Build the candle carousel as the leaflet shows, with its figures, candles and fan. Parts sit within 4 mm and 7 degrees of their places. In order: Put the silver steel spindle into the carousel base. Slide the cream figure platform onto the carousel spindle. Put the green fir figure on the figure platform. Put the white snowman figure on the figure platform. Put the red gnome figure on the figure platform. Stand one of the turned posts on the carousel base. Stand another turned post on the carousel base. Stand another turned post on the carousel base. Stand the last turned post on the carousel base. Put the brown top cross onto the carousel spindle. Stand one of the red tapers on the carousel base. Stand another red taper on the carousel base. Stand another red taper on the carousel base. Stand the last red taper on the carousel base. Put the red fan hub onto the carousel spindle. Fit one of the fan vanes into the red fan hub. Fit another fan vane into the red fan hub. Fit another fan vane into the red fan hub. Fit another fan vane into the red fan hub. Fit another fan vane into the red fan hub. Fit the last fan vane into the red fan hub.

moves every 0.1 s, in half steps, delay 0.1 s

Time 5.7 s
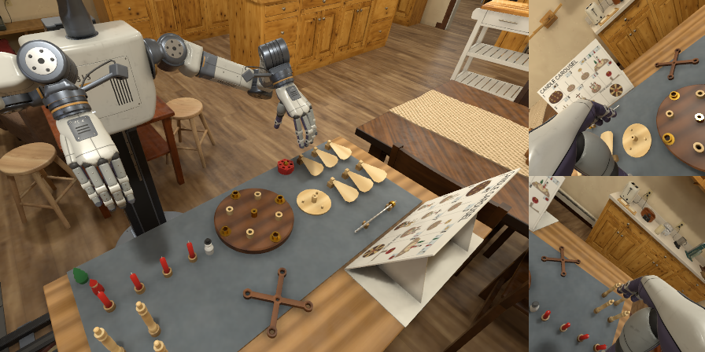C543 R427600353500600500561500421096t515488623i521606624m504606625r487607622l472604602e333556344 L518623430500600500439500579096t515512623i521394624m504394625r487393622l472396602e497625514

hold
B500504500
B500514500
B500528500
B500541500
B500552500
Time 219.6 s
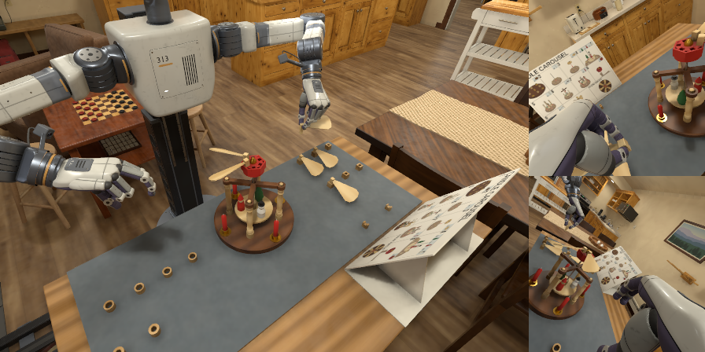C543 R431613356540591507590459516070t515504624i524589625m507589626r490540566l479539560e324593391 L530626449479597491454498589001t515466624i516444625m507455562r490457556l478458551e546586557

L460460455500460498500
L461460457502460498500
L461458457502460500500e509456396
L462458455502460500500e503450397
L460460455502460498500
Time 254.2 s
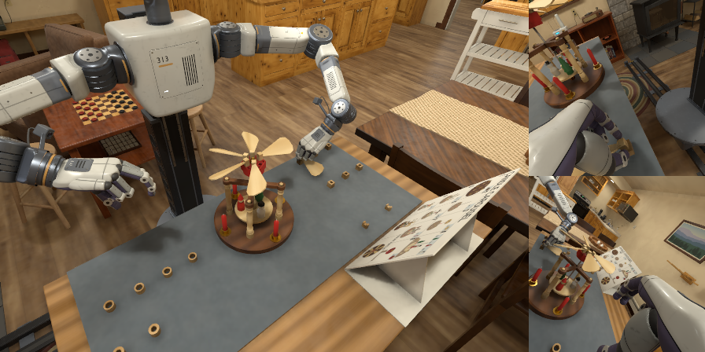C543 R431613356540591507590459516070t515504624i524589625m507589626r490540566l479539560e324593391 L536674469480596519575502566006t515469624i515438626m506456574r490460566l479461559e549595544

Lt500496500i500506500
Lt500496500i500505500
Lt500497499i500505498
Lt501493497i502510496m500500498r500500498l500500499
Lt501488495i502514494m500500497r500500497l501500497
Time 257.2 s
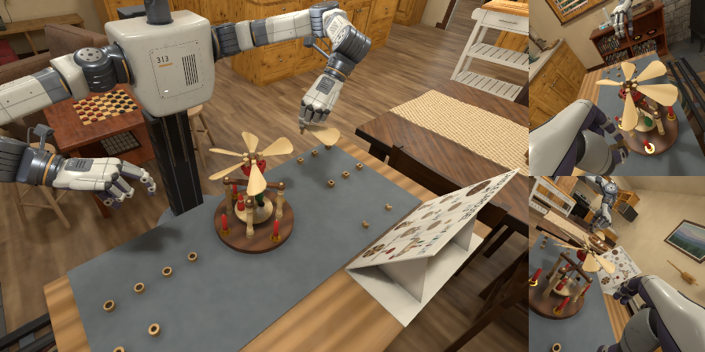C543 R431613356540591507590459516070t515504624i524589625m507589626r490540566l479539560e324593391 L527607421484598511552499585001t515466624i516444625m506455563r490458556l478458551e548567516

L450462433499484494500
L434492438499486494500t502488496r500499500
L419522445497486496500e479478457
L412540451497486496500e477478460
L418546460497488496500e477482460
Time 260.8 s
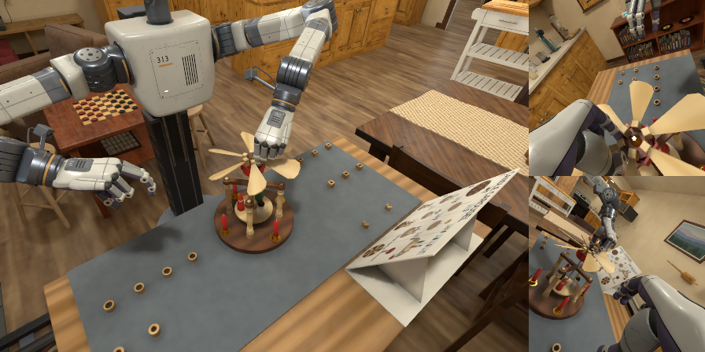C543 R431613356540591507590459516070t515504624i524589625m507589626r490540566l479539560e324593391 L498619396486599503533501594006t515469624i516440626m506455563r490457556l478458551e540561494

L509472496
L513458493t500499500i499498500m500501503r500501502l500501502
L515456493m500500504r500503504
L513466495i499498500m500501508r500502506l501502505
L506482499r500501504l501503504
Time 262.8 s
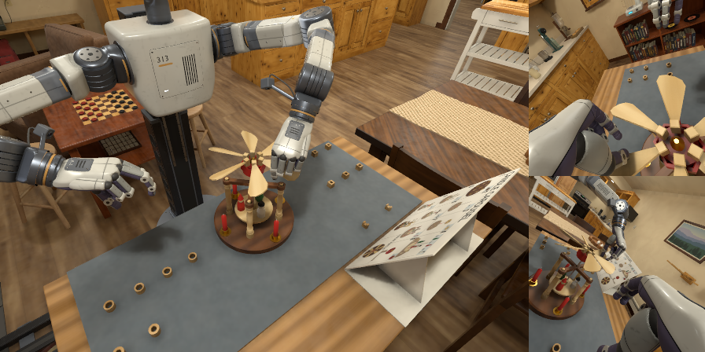C543 R431613356540591507590459516070t515504624i524589625m507589626r490540566l479539560e324593391 L508620384486599503533501594006t515468625i515438626m507456574r490459566l478461559e538566485

hold
hold
L500478502
L503460505
L512456518496500501500e505476525
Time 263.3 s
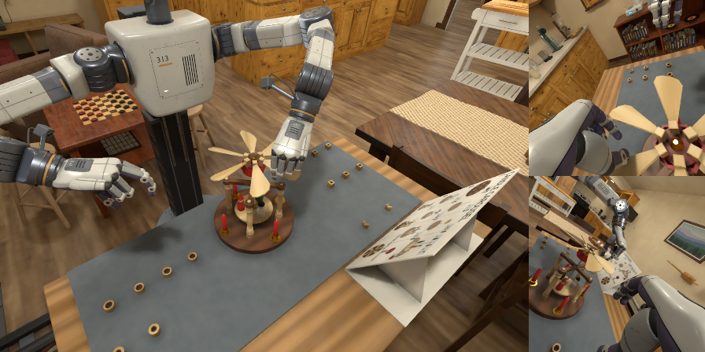C543 R431613356540591507590459516070t515504624i524589625m507589626r490540566l479539560e324593391 L508618384486599503533501594006t515468625i515438626m507456574r490459566l478461559e538566485

L522466536494500499500
L536474558490502500500
L548478576486502501500t500505500i500495500
L557480588484502501500t500517500i500483500
L555480591484502501500t500522500i500479500e531518614
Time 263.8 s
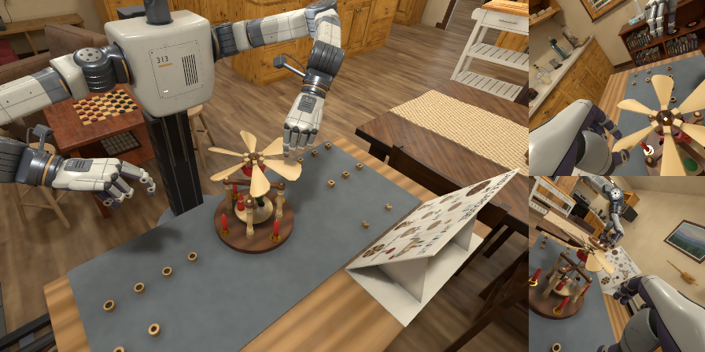C543 R431613356540591507590459516070t515504624i524589625m507589626r490540566l479539560e324593391 L516610398486599495534510594010t515471625i515435626m507456574r490459566l478461559e544564500

L555486591484502501500e524522618
L555492591484502501500t500509499e517532613
L558500592484502501500e511542612
L560506592484502501500e502544610
L559514590484504501500
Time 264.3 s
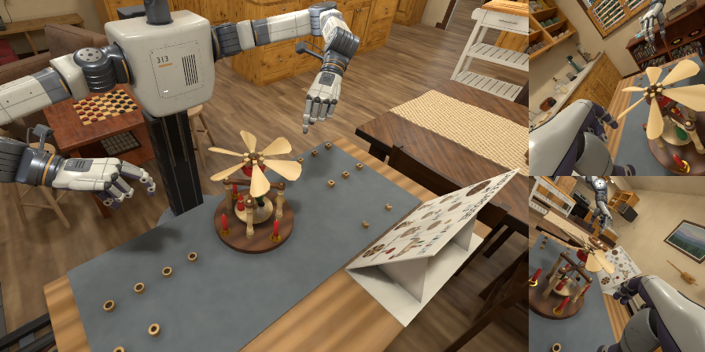C543 R431613356540591507590459516070t515504624i524589625m507589626r490540566l479539560e324593391 L531607421486597479535524590039t515490624i515416626m507456574r490459566l478461559e550571530

L555520589484504501500
L555522589484502503500
L554520585486502503500
L545518572488502500500
L534514554490502500500
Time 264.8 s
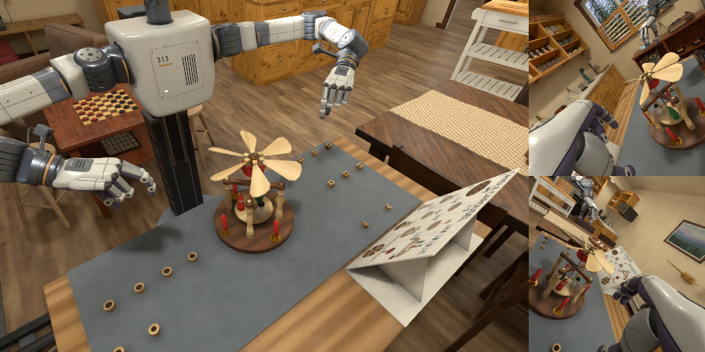C543 R431613356540591507590459516070t515504624i524589625m507589626r490540566l479539560e324593391 L546612444484593466537538585039t515491624i515416626m507456574r490459566l478461559e546583556

L518508527
hold
hold
hold
hold
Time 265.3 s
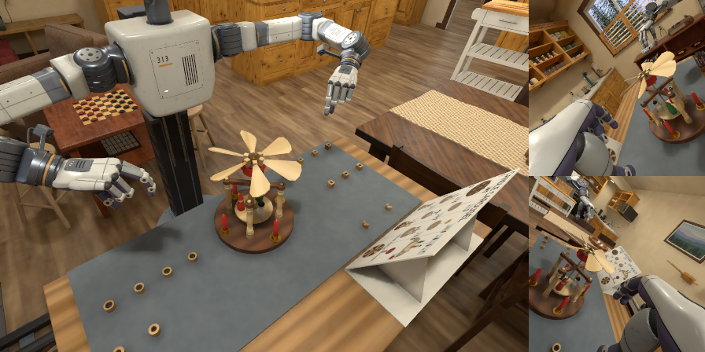C543 R431613356540591507590459516070t515504624i524589625m507589626r490540566l479539560e324593391 L549613449483591463537541583039t515491624i515416626m507456574r490459566l478461559e543586562

R518498519500504500500 L500500502
R538496537500510500500
R556492556500516500500
R569490570500518500500
R575488577500520500500
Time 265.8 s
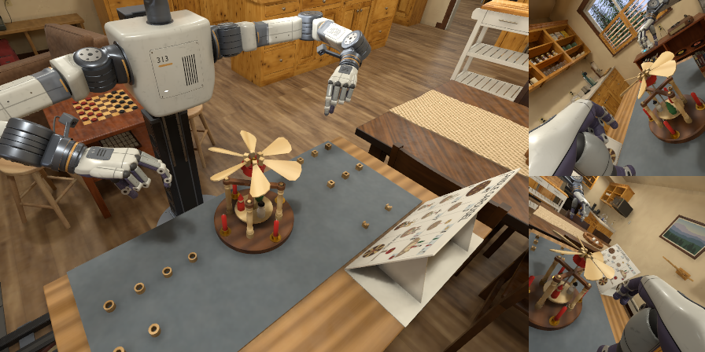C543 R440612365540591503591460508070t515504624i524589625m507589626r490540566l479539560e325593390 L549613449483591463537541583039t515491624i515416626m507456574r490459566l478461559e543586562

R577488576500520500500
R577488576500520500500e548496466
R579490578502520500500 Le498498502
R579488576500520500500
R577488576500522500500
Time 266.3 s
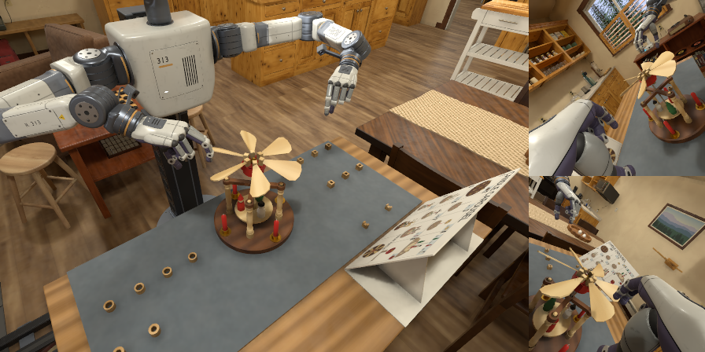C543 R460609385540592497591460492070t515504624i524589625m507589626r490540566l479539560e336592383 L549613449483591463537541583039t515491624i515416626m507456574r490459566l478461559e543586562

R574490573500522498500
R571490567502520498500
R556496554502516498500
R538504537500510498500
R518518519500506500500
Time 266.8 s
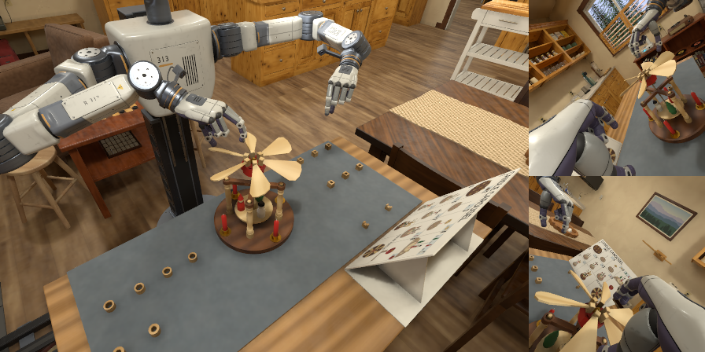C543 R477607402539591490589459478070t515504624i524589625m507589626r490540566l479539560e363593373 L549613449483591463537541583039t515491624i515416626m507456574r490459566l478461559e543586562

R505526505
R500520500
R500512500
R500506500
R500504500
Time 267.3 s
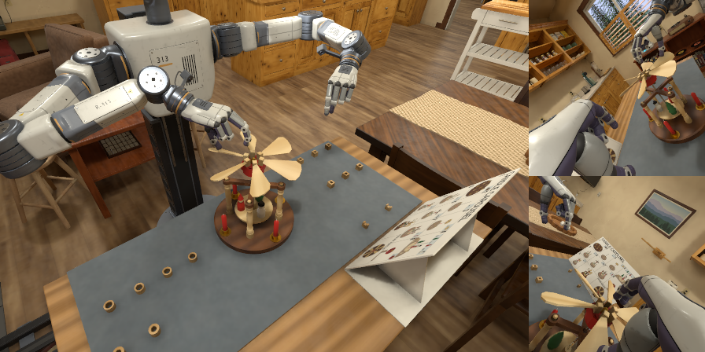C543 R479612403539591490588460476070t515504624i524589625m507589626r490540566l479539560e368596372 L549613449483591463537541583039t515491624i515416626m507456574r490459566l478461559e543586562

hold
R498504498
R500506498
R500506500
hold
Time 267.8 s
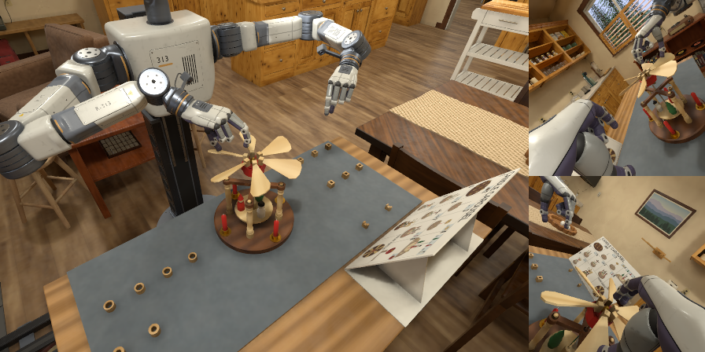C543 R479613403539591489588459476070t515504624i524589625m507589626r490540566l479539560e367596373 L549613449483591463537541583039t515491624i515416626m507456574r490459566l478461559e543586562

R500504502
hold
hold
hold
R500488500
R500478500
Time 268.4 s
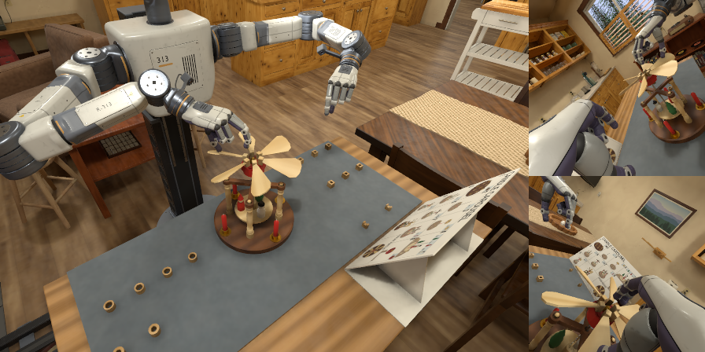C543 R479613403539591490588460476070t515504624i524589625m507589626r490540566l479539560e368597373 L549613449483591463537541583039t515491624i515416626m507456574r490459566l478461559e543586562

R500472500
R500474500
R500484500
hold
hold
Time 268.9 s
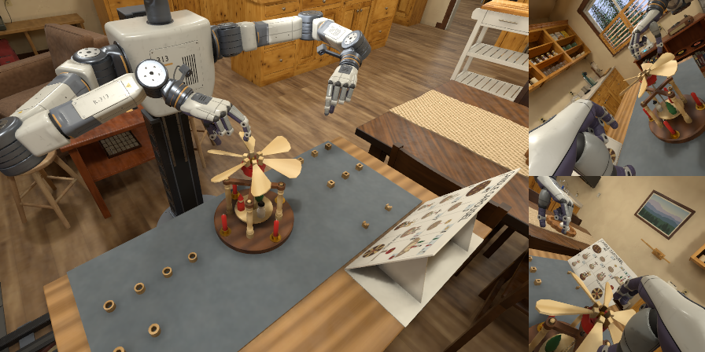C543 R479608403539591490588460476070t515504624i524589625m507589626r490540566l479539560e368594372 L549613449483591463537541583039t515491624i515416626m507456574r490459566l478461559e543586562

hold
R482502483500496500500
R464504464500490500500
R444506444500486500500
R429508431500482500500
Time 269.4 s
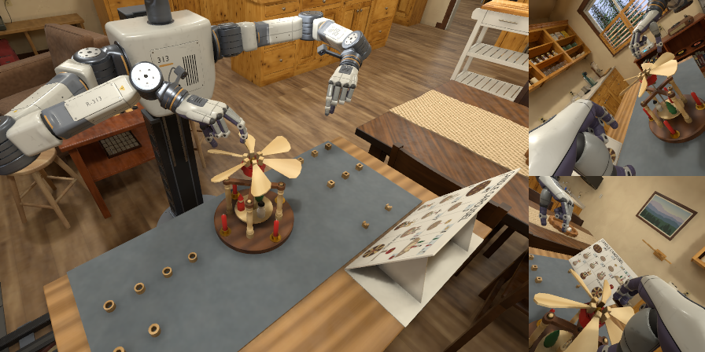C543 R476608400539592491589460479070t515504624i524589625m507589626r490540566l479539560e362594373 L549613449483591463537541583039t515491624i515416626m507456574r490459566l478461559e543586562

R424510426500480500500
R424510426500480500500t500505500i500495500m500495500
R426508425500480500500i500497500m500498499l500500499
R426508425500480500500i500496500m500496500
R426508425500480500500t500504500i500498500m500498500
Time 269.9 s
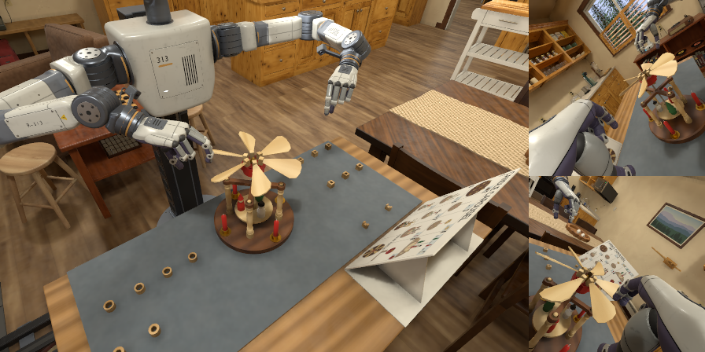C543 R456610381540592497591460494064t515508624i524586625m507586625r490540566l479539560e334593384 L549613449483591463537541583039t515491624i515416626m507456574r490459566l478461559e543586562

R426510425500480500500t501500500i500499500m499500500
R426508427500478500500i500499500m500499500
R429508431500480500500t500499500l500500501
R441506441500484500500m500499500
R456506456500488500500
